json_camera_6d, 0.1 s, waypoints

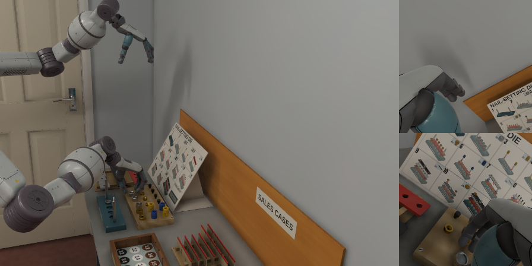R -301 246 1719, -1 94 35, 91 -13 39, 32, tips 22 31 153, 34 84 155, 9 84 154. L -293 -338 1798, -5 94 34, -89 11 -44, 119, tips 22 14 152, 30 -130 154, 6 -130 154. Base. Camera 888, 5 -94 -34
{"right": {"position": [-0.301, 0.246, 1.719], "rotation": [-0.409, -0.323, 0.854, 0.913, -0.131, 0.388], "gripper": 0.032, "thumb": [0.022, 0.031, 0.153], "index": [0.034, 0.084, 0.155], "middle": [0.009, 0.084, 0.154]}, "left": {"position": [-0.293, -0.338, 1.798], "rotation": [0.448, 0.320, -0.835, -0.893, 0.112, -0.436], "gripper": 0.119, "thumb": [0.022, 0.014, 0.152], "index": [0.030, -0.130, 0.154], "middle": [0.006, -0.130, 0.154]}, "base": [0.000, 0.000, 0.000]}

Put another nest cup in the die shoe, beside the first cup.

{"right": {"position": [-0.301, 0.258, 1.723], "rotation": [-0.419, -0.325, 0.848, 0.908, -0.133, 0.398], "gripper": 0.021, "thumb": [0.021, 0.036, 0.153], "index": [0.034, 0.077, 0.155], "middle": [0.009, 0.078, 0.154]}, "left": {"position": [-0.293, -0.339, 1.797], "rotation": [0.451, 0.321, -0.833, -0.891, 0.112, -0.439], "gripper": 0.119, "thumb": [0.022, 0.014, 0.152], "index": [0.030, -0.130, 0.154], "middle": [0.006, -0.130, 0.154]}, "base": [0.000, 0.000, 0.000]}
